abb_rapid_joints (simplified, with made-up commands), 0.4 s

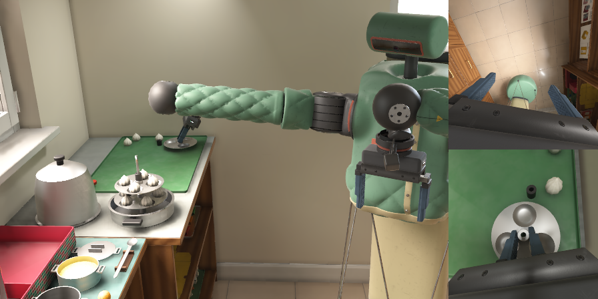R joints 104 59 92 104 -66 -87 63, -68 -990 39, 32 -39 -87, -77 -64 0, 23. L joints 112 43 -91 110 110 -97 68, 685 132 323, 0 0 -100, 0 -100 0, 110. Torso joints 529. Base. Camera 1647 388 830, -77 -52 -36, -54 84 -5
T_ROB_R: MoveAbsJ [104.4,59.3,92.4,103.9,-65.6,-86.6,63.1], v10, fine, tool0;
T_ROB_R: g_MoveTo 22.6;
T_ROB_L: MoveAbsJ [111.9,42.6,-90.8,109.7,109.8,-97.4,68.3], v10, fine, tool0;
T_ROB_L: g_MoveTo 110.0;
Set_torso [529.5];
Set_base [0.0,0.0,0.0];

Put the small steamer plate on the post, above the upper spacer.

T_ROB_R: MoveAbsJ [104.8,56.3,85.7,106.1,-67.5,-92.2,66.1], v200, fine, tool0;
T_ROB_R: g_MoveTo 0.3;
